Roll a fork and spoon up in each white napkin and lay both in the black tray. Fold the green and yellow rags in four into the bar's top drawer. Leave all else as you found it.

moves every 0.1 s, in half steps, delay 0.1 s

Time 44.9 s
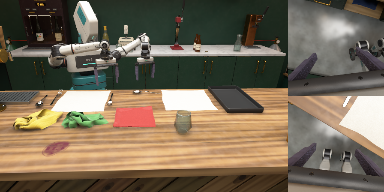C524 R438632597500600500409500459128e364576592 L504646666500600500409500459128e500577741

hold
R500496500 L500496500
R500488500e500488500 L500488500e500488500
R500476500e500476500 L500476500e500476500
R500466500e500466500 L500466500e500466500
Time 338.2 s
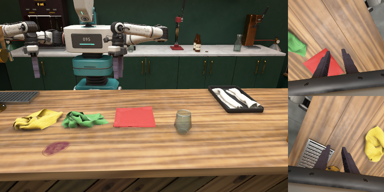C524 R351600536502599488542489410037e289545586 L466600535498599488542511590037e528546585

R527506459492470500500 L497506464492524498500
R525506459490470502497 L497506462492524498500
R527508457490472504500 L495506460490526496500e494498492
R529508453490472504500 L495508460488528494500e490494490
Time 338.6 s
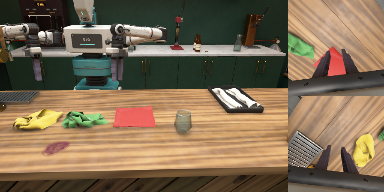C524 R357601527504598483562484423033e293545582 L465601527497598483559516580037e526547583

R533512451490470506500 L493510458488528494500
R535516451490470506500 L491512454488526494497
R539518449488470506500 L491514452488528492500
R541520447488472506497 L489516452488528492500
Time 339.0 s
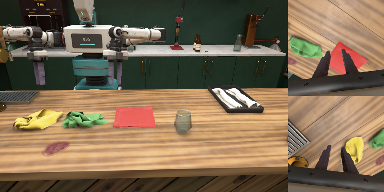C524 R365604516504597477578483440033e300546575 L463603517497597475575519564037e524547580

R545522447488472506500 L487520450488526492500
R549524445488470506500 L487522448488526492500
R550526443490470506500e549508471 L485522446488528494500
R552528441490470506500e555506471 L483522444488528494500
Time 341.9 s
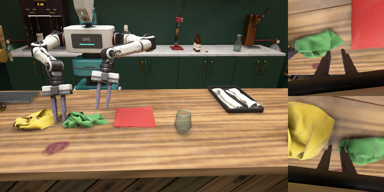C524 R402634472509592462600493506027e351566557 L451620479490588454599512502034e508556566

hold
R502500500
hold
hold
R502504502
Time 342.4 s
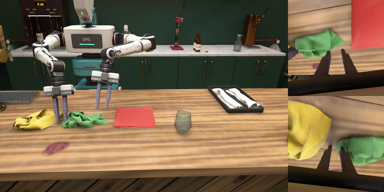C524 R403635472509592462600493506027e353566557 L451620479490588454599512502034e508556566

R502506502
R500506500
R500504500500500502495
R504502500
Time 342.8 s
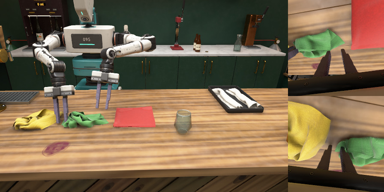C524 R404636472509592462600493506027e353566557 L451620479490588454599512502034e508556566

R504500500500500500489
R504500500
R504500500500500500495
R508500500
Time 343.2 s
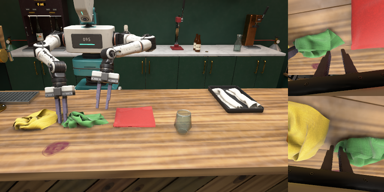C524 R405636472509592462600493506016e354567558 L451620479490588454599512502034e508556566

R508500500500500500497
R506500502
R504500502
R502500500
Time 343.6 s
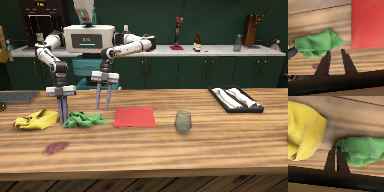C524 R406636472509592462600493506006e355567558 L451620479490588454599512502034e508556566

hold
hold
R500500500500500500495
R502500500
hold
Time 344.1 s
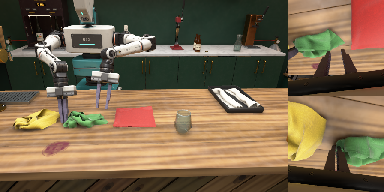C524 R406636472509592462600493506006e356567558 L451620479490588454599512502034e508556566

hold
hold
hold
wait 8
R498498500502500494500 L496500498502486506497
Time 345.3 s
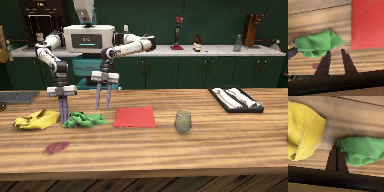C524 R407636472508592462600493506002e356567558 L451620479490588454599512502034e508556566

R494498502502500488500 L492500496506472512500
R492498502502500484500e460496495 L488500496508468514500
R492496502504500484500 L488498496506468514500
R494494502504500486500 L490498498506466512500
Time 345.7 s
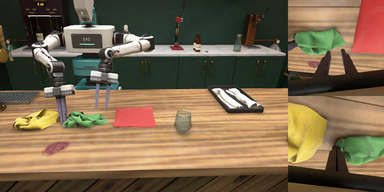C524 R406635472515592463599486506002e350567557 L450620479491589456596519519034e506556564

R496498502504500486500 L490500498508466512500
R496496502504500484500 L490500496506468514500
R494496502504500484500 L490502496506468514500
R498496502504500486500 L490500496506468514500
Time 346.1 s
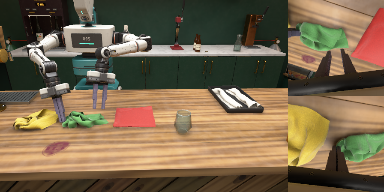C524 R404634473525590465597475505002e344568557 L447620478493591459586527543031e502556562

R500498500504500486500 L488500496506468514500
R500498500502500484500 L490502498508468514500
R500498500502500486500 L490500498508468514500
R502498500502500492500 L490500496506468512500
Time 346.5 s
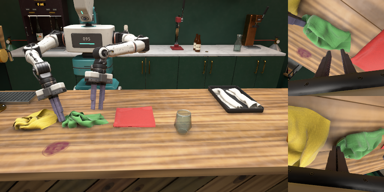C524 R404634473536588467593464504002e339570558 L445620477493592462569532565031e498557560

R502500500 L492502496504470510500
L490502496504470508500
L490502496506470508500
L490504498506470508500e478496493
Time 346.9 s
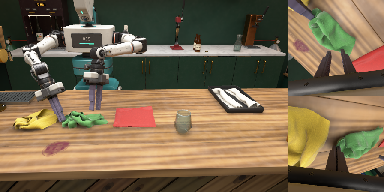C524 R404634473539587468592461504002e338571558 L443620476494593465549534581031e494558559

L492504498506470508497e480494495
L490504496506472510500
L490504496506472510500
L490506498506470508500
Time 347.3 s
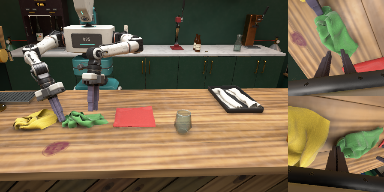C524 R404633473539587468592461504002e338571558 L441621476495595468526532591031e489557557

L490506498504470508500
L490506498504470508500
L492506498506472508500
L494504498504484506500
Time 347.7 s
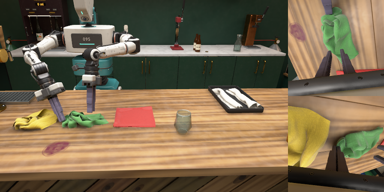C524 R404633473539587468592461504002e338571558 L439622475496596471502529596028e485558556

hold
hold
hold
L502508498
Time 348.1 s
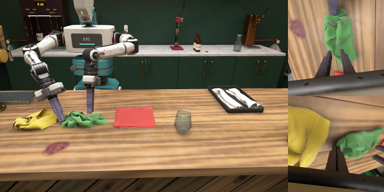C524 R404634473539587468592461504002e338571558 L438623475495596473495527596028e483559556

L506518494
L506522494
L502520496
L500522496
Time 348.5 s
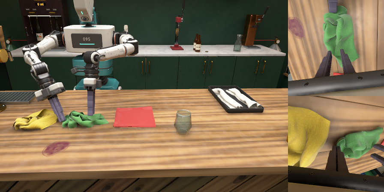C524 R404634473539587468592461504002e338571558 L439626474496596473495527596028e483561555

L500524498
L500526500
L500524500
L500514500
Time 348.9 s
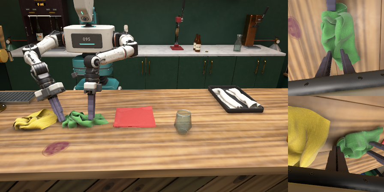C524 R404634473539587468592461504002e338571558 L439631474496596473495527596028e482563555

L500504500
hold
hold
L500502498
L500504498498500500495
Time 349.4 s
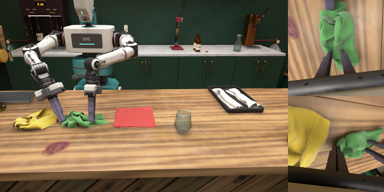C524 R404634473539587468592461504002e338571558 L439633474496596473495527596028e482564555

hold
L500502502500500500490
L500502504
L498502506500500500494
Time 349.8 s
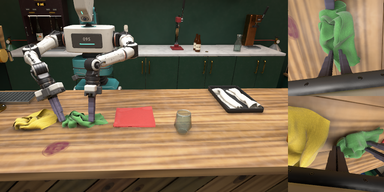C524 R404634473539587468592461504002e338571558 L439634474496596472495528596018e483565555

L500502508
L500500508500500500496
L500500506e502492498
L498500506500500500495
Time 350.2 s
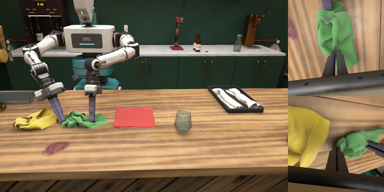C524 R404634473539587468592461504002e338571558 L439634476496596472495528596006e484565556

hold
L502502504
hold
L500500500
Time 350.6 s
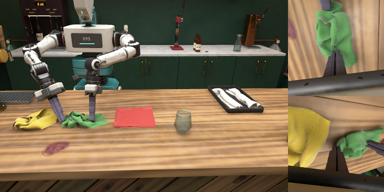C524 R404634473539587468592461504002e338571558 L439634476496596472495528596002e486564556

hold
hold
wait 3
R498484504502508498500 L502484502
R498470508502518496500 L504468504498500500500
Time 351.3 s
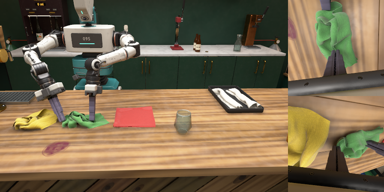C524 R404634473539587468592461504002e338571558 L439634476496596472495528596002e485564556

R498464510502522498500 L506460506496498498500
R498464510504522498500 L508462508496498498500
R496464510504520496500 L508462508496500500500
R496464510504520496500 L508464510496500500500
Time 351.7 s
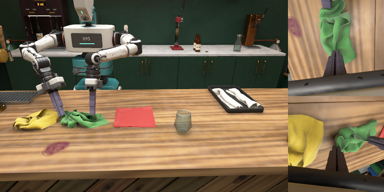C524 R404626475535586464591459489002e334566558 L440626478497595469495530595002e489560557

R496464512504522498500e488470500 L506462512496500498500
R496464512504522498500e488468502 L508462510496500498500e516476508
R496464514502522496500 L506464510494500500500
R496462514502522494500 L508462512492500500500
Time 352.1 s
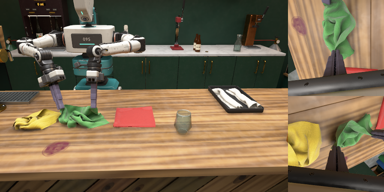C524 R403618477531586460586457474002e330561559 L442618480497594466495534594002e494556559

R496462514500522492500 L508462514492500498500
R496462516500522492500 L510462516492500498500
R494464518500524492500 L510462518492500498500
R494462518500524494500 L510464518492500500500
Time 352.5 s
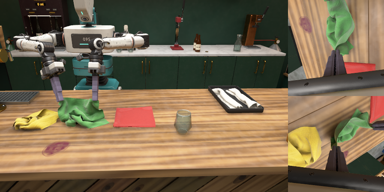C524 R402610481529585455578453460002e326556560 L444610483498592460495540592002e499552561

R494462518500522494500 L508462518492498500500
R492462518500522492500 L509462520492498498500
R493462520500522492500 L509462522490500498500e524480517
R493462522500522494500 L509462522490500498500e525478519
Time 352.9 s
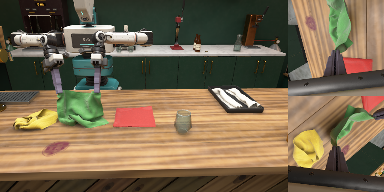C524 R401601485525583450567448447002e323551562 L446601487499589454495546589002e505549565

R495460522500524494500 L509462524492500498500
R493462522500524492500e494470508 L507464524492500498500
R493462522500522492500 L505462522492500500500
R493460524500522492500 L505460524492500500500
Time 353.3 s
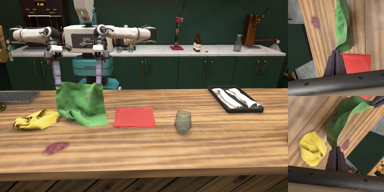C524 R399592490520581445554444437002e321546564 L447593492500585447495552585002e510545569

R493460524498522492500 L503458524490500498500
R495460524496520492500 L501460524490500498500
R495458526494518492500 L501458526490498498500
R493458526492518492500 L503458528490498498500
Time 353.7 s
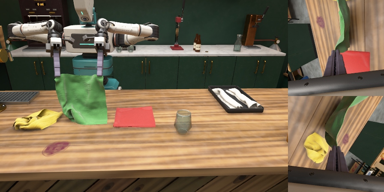C524 R397583495516579441540440430002e319541566 L448583498500581441495559581002e513542572

R493458526492518492500 L501458528490500498500
R495458528494518492500 L501458528490500498500
R493458528494518492500 L501458528490500498500
R493458530492518492500 L501458530490500498500e504476516
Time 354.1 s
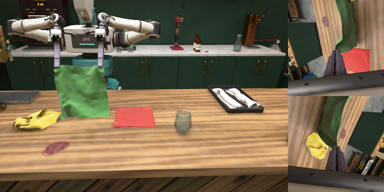C524 R396574501512574434526434430002e317536568 L448574504501576435496565576002e516538575

R493456532492518490500 L499456532490500496500
R493456532494518490500e502468514 L499456534490498498500
R493456532494518492500 L499456532490498498500
R493460532494518494500 L501460530492500498500
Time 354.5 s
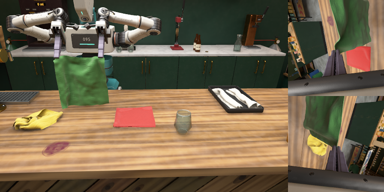C524 R394564508508570429511428431002e317530571 L448564511503570429496571570002e517534579

R497476520496512496500 L498476518494500498500
L500492506
R500500498 L500500498500500500500
hold
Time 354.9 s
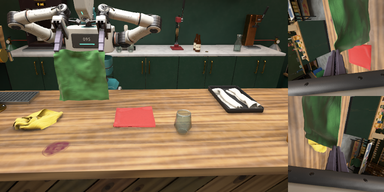C524 R394559513503567426503426433002e318527572 L448559515504567426497574567002e517531580

hold
hold
hold
hold
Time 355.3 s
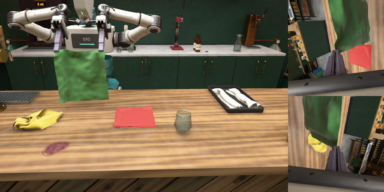C524 R393559513503567426503426433002e318527572 L448559515504567426497574567002e517531580

hold
hold
hold
hold
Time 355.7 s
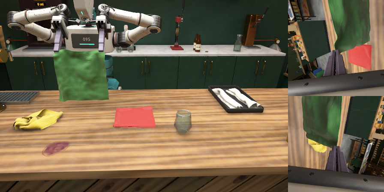C524 R393559513503567426503426433002e318527572 L448559515504567426497574567002e517531580

hold
hold
hold
hold
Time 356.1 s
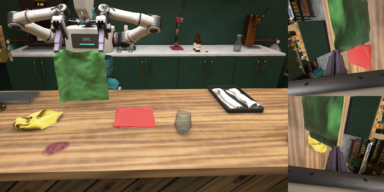C524 R393559513503567426503426433002e318527572 L448559515504567426497574567002e517531580

hold
hold
hold
hold
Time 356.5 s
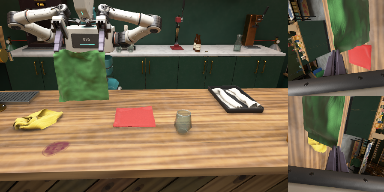C524 R393559513503567426503426433002e318527572 L448559515504567426497574567002e517531580

hold
hold
hold
hold
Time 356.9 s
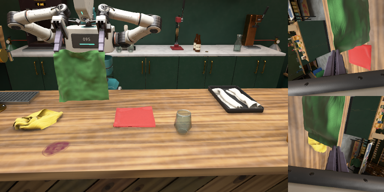C524 R393559513503567426503426433002e318527572 L448559515504567426497574567002e517531580

hold
hold
R498510502502500500500 L502510502504500500500
R496520504506500500500 L502520506506500502500
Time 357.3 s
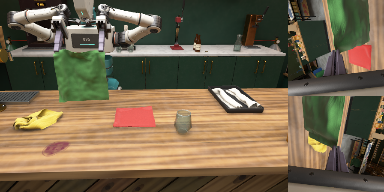C524 R393559513503567426503426433002e318527572 L448559515504567426497574567002e517531580

R496524504510500500500 L504524506508500502500
R496522506510500500500 L504522508508500500500
R496522508508502500500 L502522510510500500500
R498522510508502500500 L500524512510500502500
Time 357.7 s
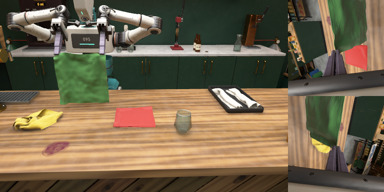C524 R393563514504571430504430429002e317528571 L449563516503571430496570571002e518533580

R500522514510500500500 L500522512510500502500
R500522516512500500500 L500520516512500500500
R499522520514500502500 L499520522512500500500
R499522524514500502500 L497522524512500502500
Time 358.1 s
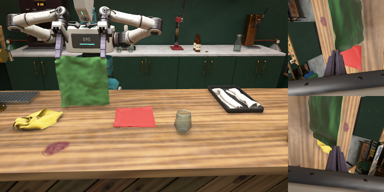C524 R392568517503576435503435424002e317530571 L449568519503577436496564577002e518534579

R499522528512500500500 L499522526512500502500
R499522528512500500500 L501522528512500500500
R497522528514500500500 L499524530514500500500e502498502
R499524530514500502500 L499524530514500500500e502498502
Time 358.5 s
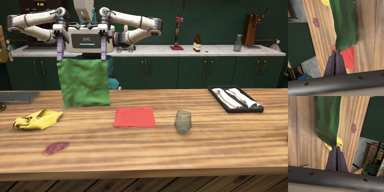C524 R392573523503582443504443418002e317531570 L449573525502582443496557582002e519535579

R499526530514500502500 L499524530514500502500e502502502
R499526532514500500500 L499526530516500502500
R499526532514500500500 L499526532514500500500
R499526532514500502500 L497526532514500500500
